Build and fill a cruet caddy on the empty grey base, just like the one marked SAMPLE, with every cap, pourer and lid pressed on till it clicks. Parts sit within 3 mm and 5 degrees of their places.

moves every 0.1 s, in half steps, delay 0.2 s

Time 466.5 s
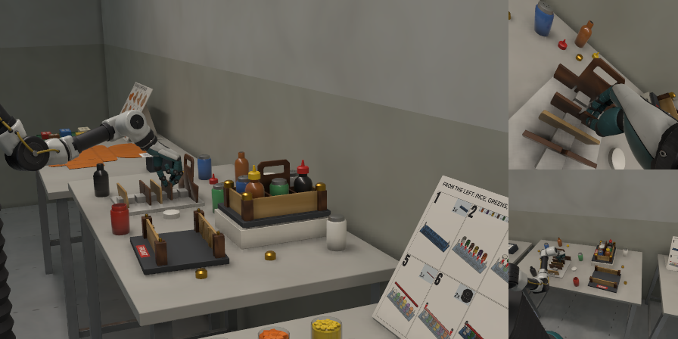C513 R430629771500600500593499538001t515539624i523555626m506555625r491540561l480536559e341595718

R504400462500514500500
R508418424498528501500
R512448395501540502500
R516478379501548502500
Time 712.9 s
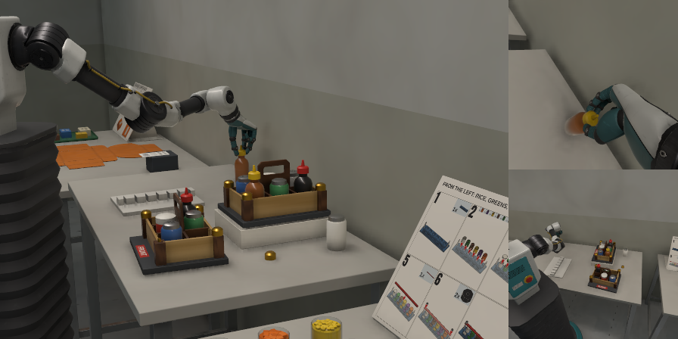C513 R486621833500600502566498575023t515525624i524562625m506564625r491540560l480537558e417574752

hold
R496500498
R496488498498500501500
R496476498
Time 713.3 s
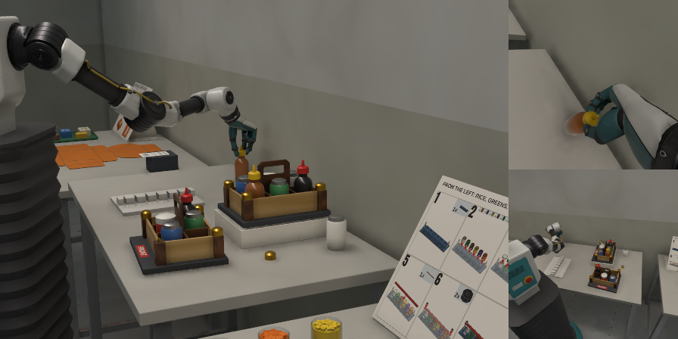C513 R486621833501600502566498575023t515525624i524562625m506564625r491540560l480537558e417574752

R497462499
R496446498
R496442498
R498458497
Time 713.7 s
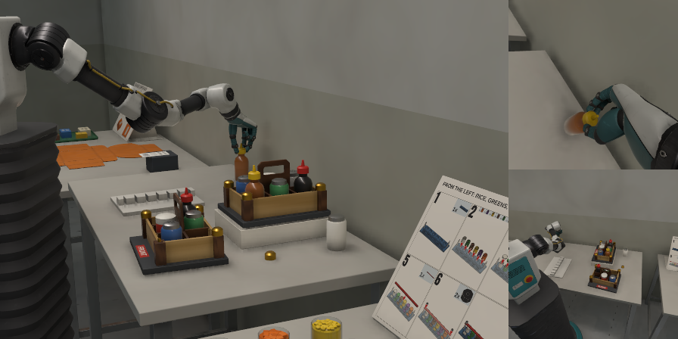C513 R486617833500600501566499575023t515525624i524562626m506564625r491540560l480537558e419573751

hold
R496494498
hold
hold
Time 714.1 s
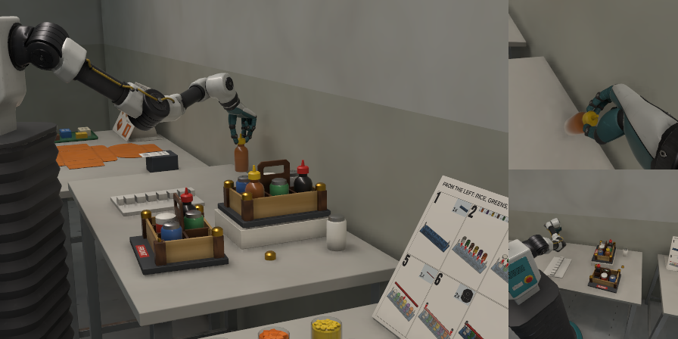C513 R486611833500600501566499575023t515525624i524562626m506564625r491540560l480537558e420572751

hold
hold
hold
R498494497
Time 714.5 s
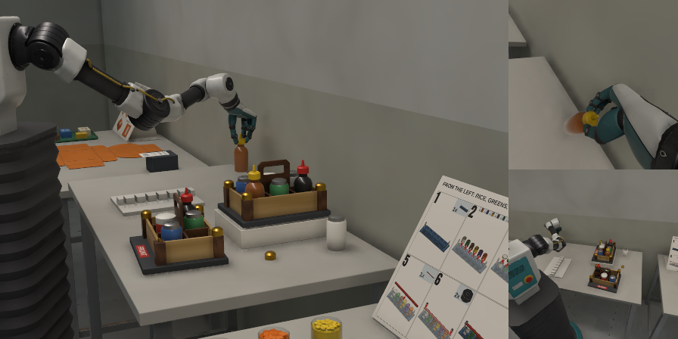C513 R485611833500600501566499575023t515525624i524562626m506564625r491540560l480537558e420572750

hold
hold
hold
R469482496500498500500
R440468495
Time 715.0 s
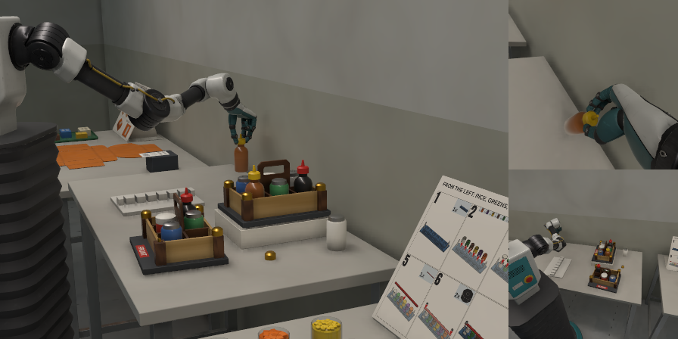C513 R486611833500600501566499575023t515525624i524562626m506564625r491540560l480537558e420572750

R413458494500496500500
R396450493
R387448493498496501500
R385448495498496501500
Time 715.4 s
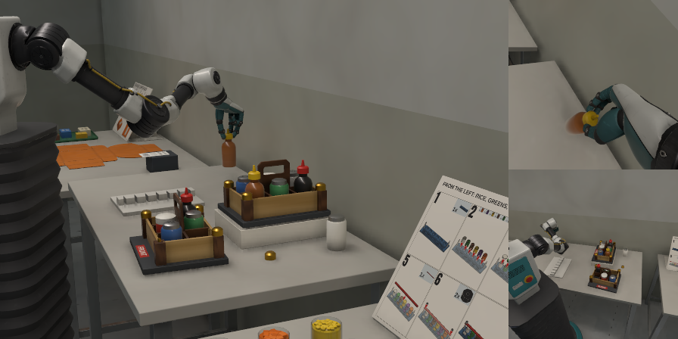C513 R469604832500600502565499576023t515525624i524563626m506564625r491540560l480537558e420577742

R386450496498496501500
R385450497498494501500
R386450496
R390450494498496501500
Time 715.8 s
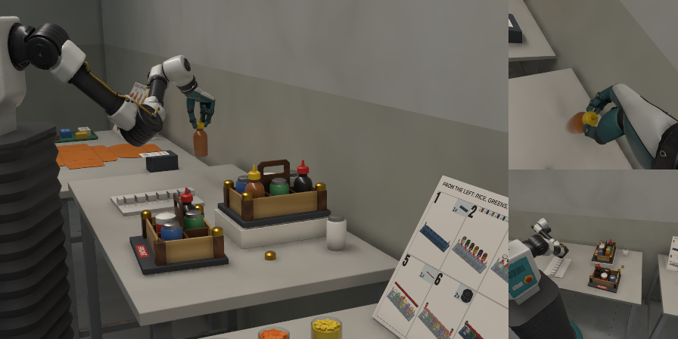C513 R445594831501600501562499578023t515525624i524563626m506564625r491540560l480537558e413583742

R405456496498496501500
R428466498498496501500
R461478499
R485490498
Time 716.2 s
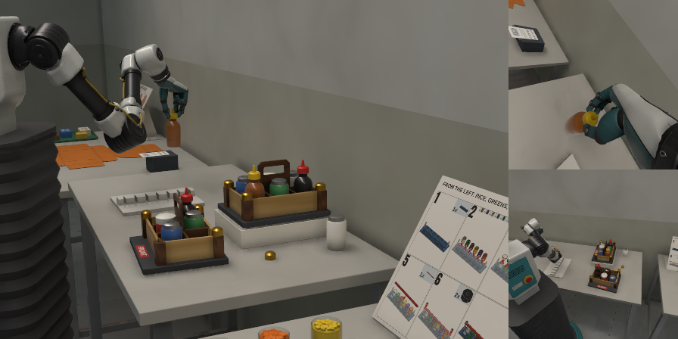C513 R426586830501600500560499580023t515525624i524563626m506564625r491540560l480537558e400589751

hold
hold
hold
hold
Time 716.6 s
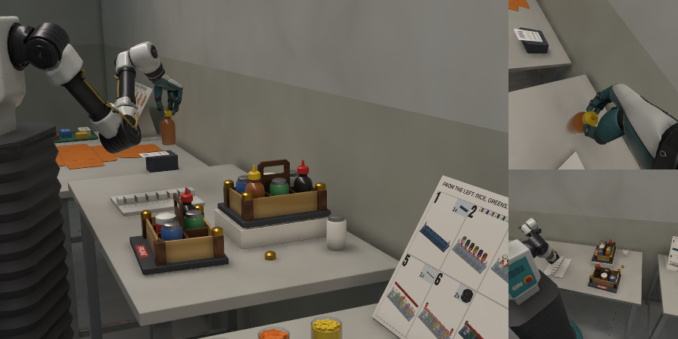C513 R425586830500600500560500580023t515525624i524563626m506564625r491540560l480537558e399589752

R496494500
R496494500
hold
R497496499
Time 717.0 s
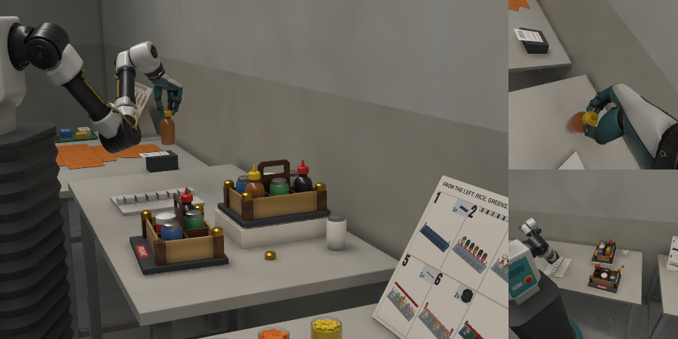C513 R424585831500600500560500580023t515525624i524563626m506564625r491540560l480537558e398589752

hold
hold
hold
hold
